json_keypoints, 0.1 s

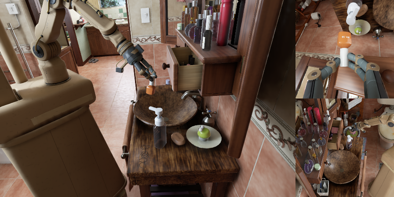R 254 -434 321, 21 -66 -72, 85 49 -20, 11, tips 0 -14 122, 10 11 123, -10 11 123. Camera -150 -852 564, 58 64 -49, 71 -70 -7
{"arm": {"points": [229.0, -354.9, 407.1, 241.4, -441.8, 323.8, 267.6, -426.4, 317.5], "thumb": [0.0, -14.4, 121.8], "index": [9.7, 11.4, 123.1], "middle": [-9.7, 10.7, 123.5]}}

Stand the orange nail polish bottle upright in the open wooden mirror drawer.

{"arm": {"points": [259.8, -324.1, 437.8, 275.8, -403.7, 348.8, 292.7, -393.7, 345.1], "thumb": [0.0, -7.3, 119.2], "index": [9.7, 6.4, 121.2], "middle": [-9.7, 5.0, 121.6]}}
